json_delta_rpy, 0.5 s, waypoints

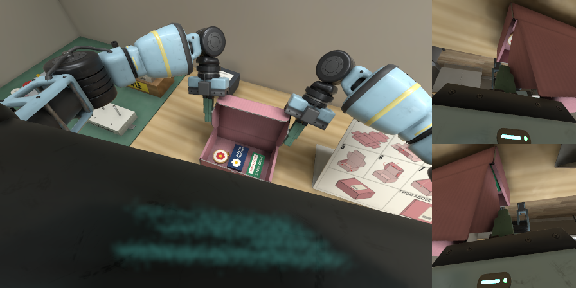R 433 -109 168, -49 21 -85, -17 -98 -14, 0. L 455 142 168, -51 -12 -85, 1 -99 14, 0. Base. Head 16 58. Camera 99 19 612, 51 14 -85, 27 -96 0

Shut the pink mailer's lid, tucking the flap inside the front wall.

{"right": {"position": {"x": -18.1, "y": 5.3, "z": -18.0}, "rotation": {"roll": -2.0, "pitch": -11.6, "yaw": 0.6}, "grip": 0.01}, "left": {"position": {"x": -19.8, "y": -3.4, "z": -18.0}, "rotation": {"roll": 0.0, "pitch": -11.7, "yaw": -0.1}}}
